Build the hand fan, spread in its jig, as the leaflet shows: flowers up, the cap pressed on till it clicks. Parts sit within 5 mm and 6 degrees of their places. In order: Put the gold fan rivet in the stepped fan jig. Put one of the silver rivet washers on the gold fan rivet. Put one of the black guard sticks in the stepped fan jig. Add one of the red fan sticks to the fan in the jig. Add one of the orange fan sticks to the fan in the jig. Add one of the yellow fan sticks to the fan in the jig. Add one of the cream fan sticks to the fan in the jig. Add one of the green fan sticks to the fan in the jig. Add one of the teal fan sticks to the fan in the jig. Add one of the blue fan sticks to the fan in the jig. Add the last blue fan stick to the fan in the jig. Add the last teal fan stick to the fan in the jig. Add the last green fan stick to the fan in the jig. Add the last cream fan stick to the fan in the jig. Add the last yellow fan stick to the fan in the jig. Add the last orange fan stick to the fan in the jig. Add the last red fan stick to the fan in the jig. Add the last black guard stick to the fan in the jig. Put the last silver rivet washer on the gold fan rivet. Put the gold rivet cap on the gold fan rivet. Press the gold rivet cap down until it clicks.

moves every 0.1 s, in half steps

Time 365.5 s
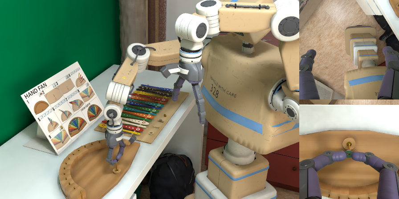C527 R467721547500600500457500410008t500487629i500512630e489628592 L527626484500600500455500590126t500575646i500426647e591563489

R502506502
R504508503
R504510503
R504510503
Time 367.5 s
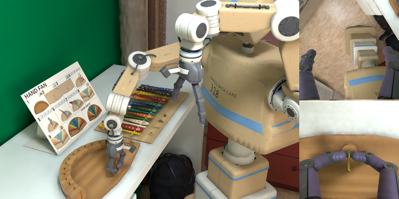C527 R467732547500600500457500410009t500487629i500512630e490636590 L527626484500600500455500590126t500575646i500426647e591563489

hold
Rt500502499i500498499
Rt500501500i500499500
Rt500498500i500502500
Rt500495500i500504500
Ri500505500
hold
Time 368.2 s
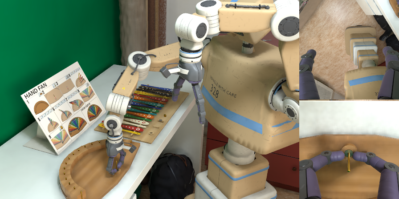C527 R467732547500600500457500410015t500483630i500515630e490636590 L527626484500600500455500590126t500575646i500426647e591563489

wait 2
Ri500501500
hold
R504494501
R504490501
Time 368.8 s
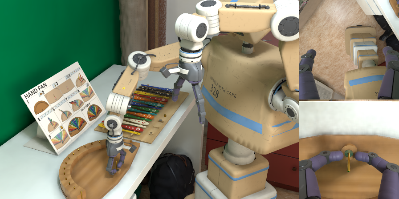C527 R467731547500600500457500410019t500482629i500518631e490636590 L527626484500600500455500590126t500575646i500426647e591563489

R502482502
R502470502t500500501
R504460503
R504454503
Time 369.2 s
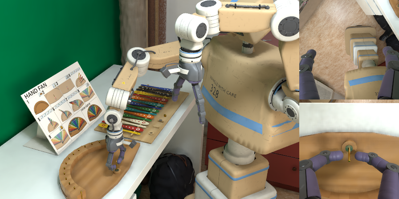C527 R467725547500600500457500410019t500482630i500518631e489632591 L527626484500600500455500590126t500575646i500426647e591563489

R504452511
R509458528
R515468553e478472557
R520478583e473474585
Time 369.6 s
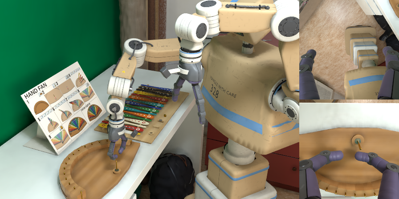C527 R469718555499600500457499410019t500482630i500518631e486626599 L527626484500600500455500590126t500575646i500426647e591563489

R524488606
R530494621
R531498627
R530498629500498498500
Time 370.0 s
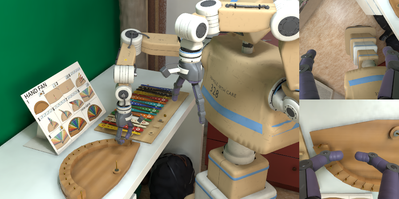C527 R474717580499600499457499410019t500482630i500518631e482624625 L527626484500600500455500590126t500575646i500426647e591563489

R532500629
R532502629e528500619
R532504631e540504621
R531508627e551510614
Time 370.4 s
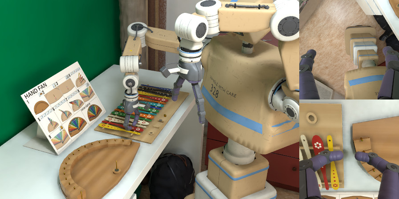C527 R481718608500600499458499409019t500482630i500518631e488624653 L527626484500600500455500590126t500575646i500426647e591563489

R531512627
R531512625502498500500
R531512625
R533510627
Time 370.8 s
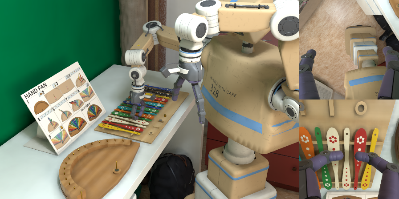C527 R487721636500600499459499409019t500482630i500518631e506629677 L527626484500600500455500590126t500575646i500426647e591563489

R533506625
R531504625
R531502625e602504546 Le496502501
R531498627e592478534
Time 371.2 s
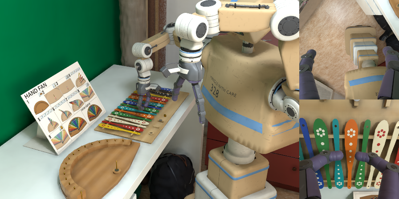C527 R494722663500600499459499409019t500482630i500518631e530635692 L527626484500600500455500590126t500575646i500426647e591563489

R530496631e577460522 Le496498497
R528496629502498500500e561458513
R528496629e553472509
R529498627e544486506
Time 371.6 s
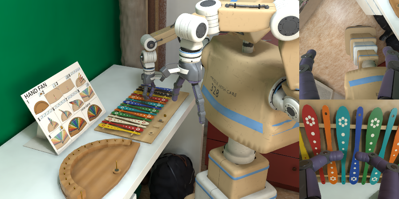C527 R500722691500600499459499409019t500482630i500518631e545627695 L527626484500600500455500590126t500575646i500426647e590563489

R530502621
R529506615
R525508604
R522508593
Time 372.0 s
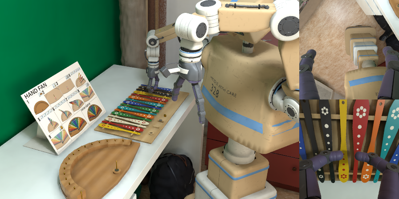C527 R505724715500600499459499409019t500482630i500518631e548626696 L527626484500600500455500590126t500575646i500426647e590563489

R518508572504498501500
R513506545
R506502523
R503498509
